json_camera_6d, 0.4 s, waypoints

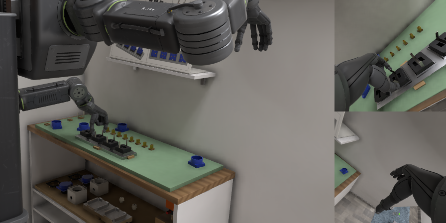R 208 -166 1020, -6 96 26, 68 -15 72, 81, tips 13 -10 103, 18 89 104, 3 90 105, -11 90 102, -24 88 86. L -262 75 1510, -6 96 27, -67 16 -73, 25, tips 12 -13 105, 13 -65 106, 6 -37 61, -8 -34 54, -18 -33 49. Base. Camera 550, 6 -96 -26
{"right": {"position": [0.208, -0.166, 1.020], "rotation": [-0.734, -0.220, 0.643, 0.677, -0.152, 0.720], "gripper": 0.081, "thumb": [0.013, -0.010, 0.103], "index": [0.018, 0.089, 0.104], "middle": [0.003, 0.090, 0.105], "ring": [-0.011, 0.090, 0.102], "little": [-0.024, 0.088, 0.086]}, "left": {"position": [-0.262, 0.075, 1.510], "rotation": [0.742, 0.225, -0.632, -0.668, 0.161, -0.727], "gripper": 0.025, "thumb": [0.012, -0.013, 0.105], "index": [0.013, -0.065, 0.106], "middle": [0.006, -0.037, 0.061], "ring": [-0.008, -0.034, 0.054], "little": [-0.018, -0.033, 0.049]}, "base": [0.000, 0.000, 0.000]}

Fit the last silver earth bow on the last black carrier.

{"right": {"position": [0.208, -0.166, 1.020], "rotation": [-0.734, -0.221, 0.643, 0.677, -0.152, 0.720], "gripper": 0.081, "thumb": [0.013, -0.010, 0.103], "index": [0.018, 0.089, 0.104], "middle": [0.003, 0.090, 0.105], "ring": [-0.011, 0.090, 0.102], "little": [-0.024, 0.088, 0.086]}, "left": {"position": [-0.261, 0.072, 1.509], "rotation": [0.742, 0.225, -0.632, -0.668, 0.161, -0.727], "gripper": 0.027, "thumb": [0.012, -0.012, 0.105], "index": [0.012, -0.067, 0.106], "middle": [0.006, -0.037, 0.062], "ring": [-0.008, -0.034, 0.055], "little": [-0.018, -0.033, 0.049]}, "base": [0.000, 0.000, 0.000]}
